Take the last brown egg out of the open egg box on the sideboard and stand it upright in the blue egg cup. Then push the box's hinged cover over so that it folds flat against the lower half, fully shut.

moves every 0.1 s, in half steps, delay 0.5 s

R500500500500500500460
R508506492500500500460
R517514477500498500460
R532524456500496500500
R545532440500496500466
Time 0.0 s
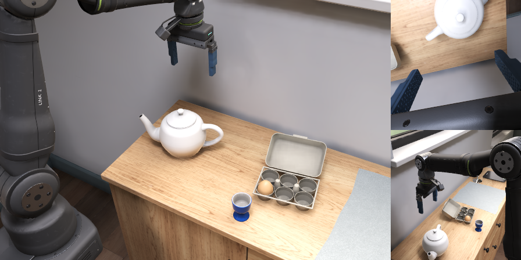C540 R491654496500600500415500553110

R553538431500494500500
R556544427500494500500
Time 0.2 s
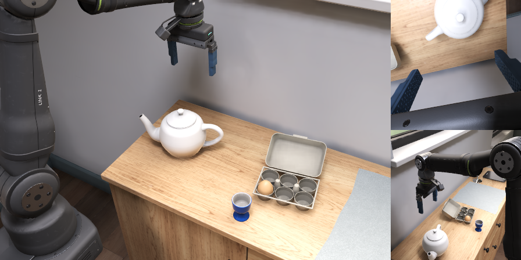C540 R491654495500600500415500553110

R556542425500494500500
R558542425500494498500
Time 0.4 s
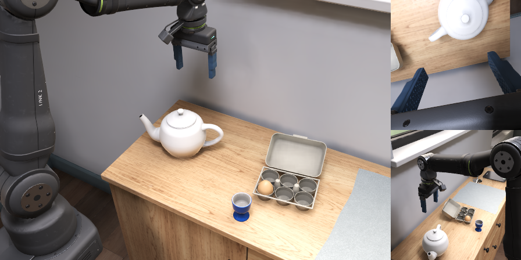C540 R494657491500600500414500552071

R556542425498494498500
R556542425498494500500
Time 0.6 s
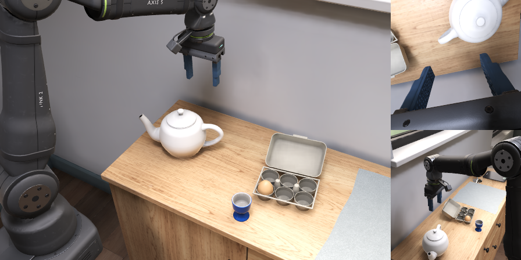C540 R500661484500600500413500550070

R558542425500494500500
R558542425500494498500
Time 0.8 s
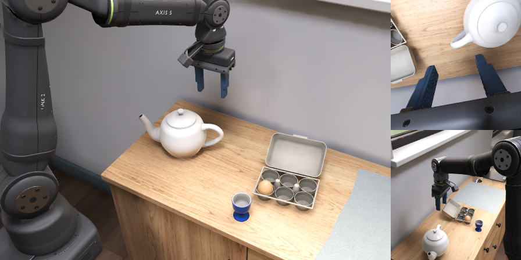C540 R504665478499600500413499549057

R556542427500496498500
R556546425500496500500
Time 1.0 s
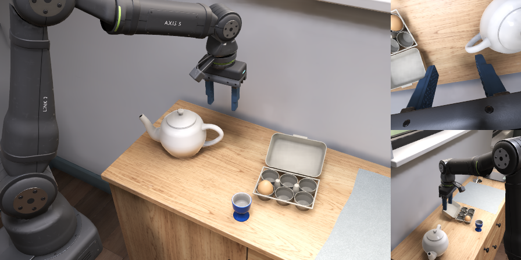C540 R512670468500600500411500546057

R553552431498494500500
R545558440498494498500
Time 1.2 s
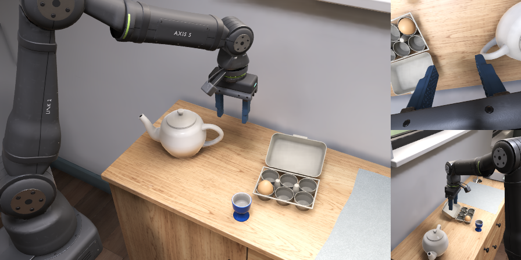C540 R517674461499600500410499544057

R534560454500496498500
R519552475
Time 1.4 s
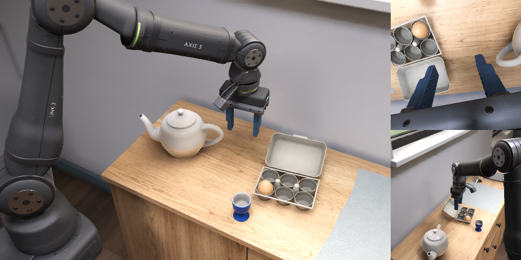C540 R524679451500600500409500542057

R509536490
R502516498
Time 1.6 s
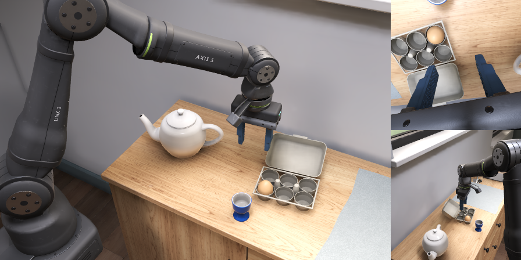C540 R530685444499600500408499540057

hold
hold
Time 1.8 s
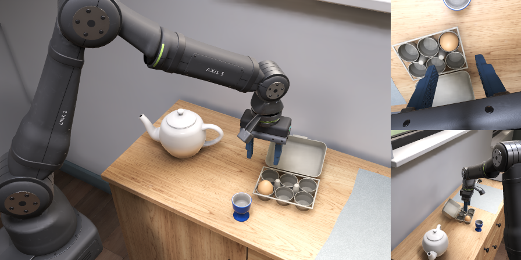C540 R534691438500600500408500539057

R500504500
R500526502
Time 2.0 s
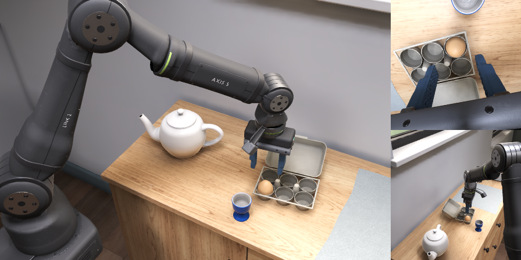C540 R535696437500600500408500539057

R500550504
R500558504
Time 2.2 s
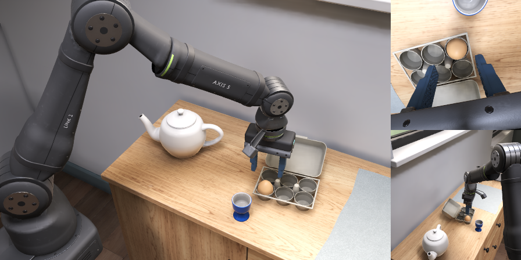C540 R535696437500600500408500539057

R500552502
R500542500
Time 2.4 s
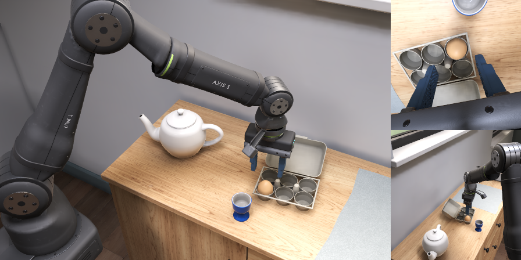C540 R535696437500600500408500539057

R498530500
R500516500
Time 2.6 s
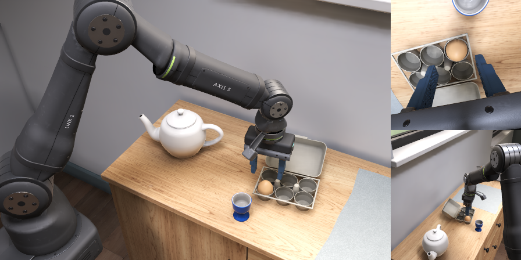C540 R535702438500600500408500539057

hold
R500500500
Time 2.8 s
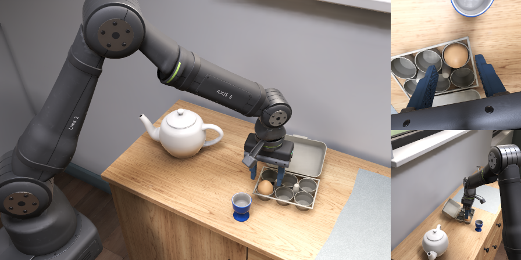C540 R535708438500600500408500539057

R500500500500500500497
R500500500
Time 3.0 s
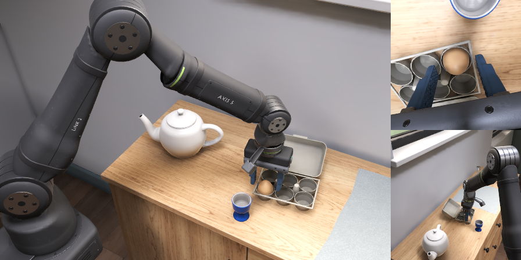C540 R535711438500600500408500539057

hold
hold
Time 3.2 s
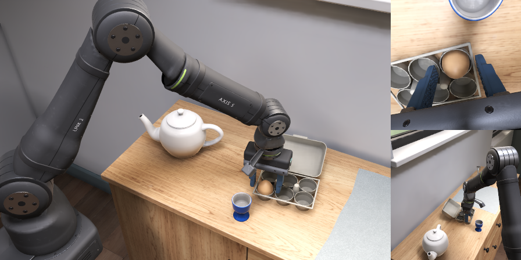C540 R535712438500600500408500539057

R500500500500500500497
hold
R500500500500500500497
hold
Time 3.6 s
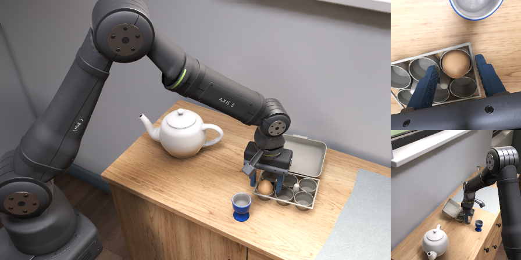C540 R535712438500600500408500539054

R500500500500500500497
hold
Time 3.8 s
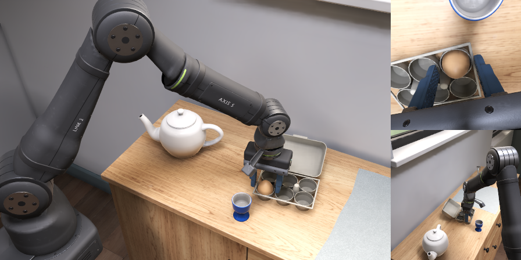C540 R535712438500600500408500539051

R500500500500500500497
hold
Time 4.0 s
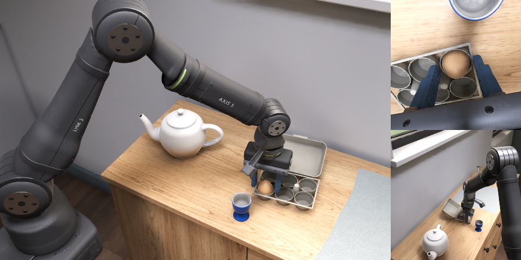C540 R535712438500600500408500539048

R500500500500500500497
hold
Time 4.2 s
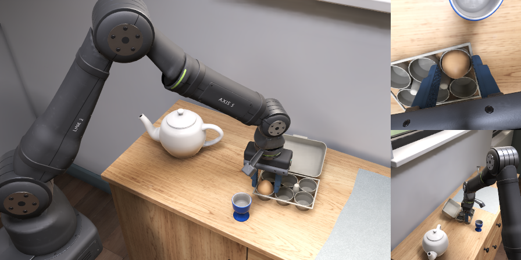C540 R535712438500600500408500539045

R500500500500500500497
hold
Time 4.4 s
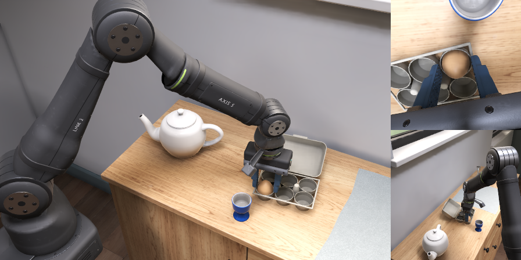C540 R535712438500600500408500539042

R500500500500500500497
hold
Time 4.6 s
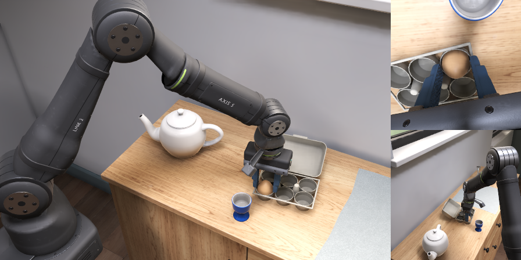C540 R535712438500600500408500539039

hold
hold
